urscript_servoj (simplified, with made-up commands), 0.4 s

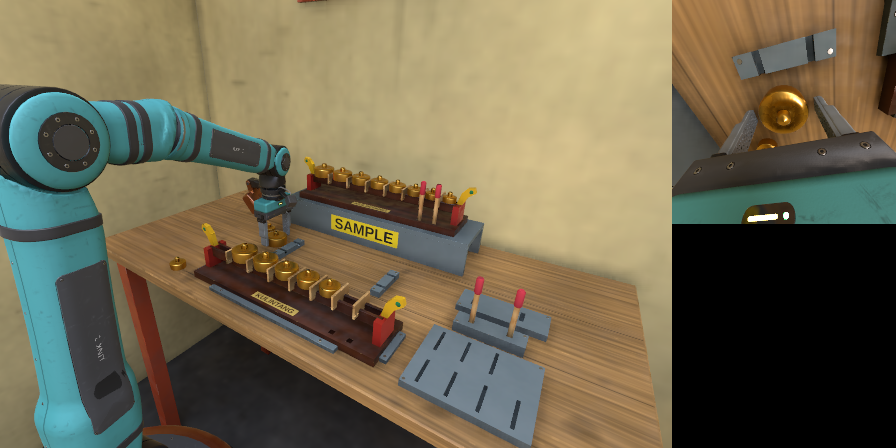R joints -37 0 110 0 70 -77, 521 348 22, 0 0 -100, -91 -41 0, 80. Base. Camera 180 -533 479, 48 78 -41, 85 -52 1
servoj([-0.6476, -0.0004, 1.9238, 0.0001, 1.2170, -1.3453])
rq_move(70)
set_base([0.000, 0.000, 0.0000])

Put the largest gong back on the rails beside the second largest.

servoj([-0.6480, 0.0007, 1.9234, -0.0001, 1.2174, -1.3448])
rq_move(163)
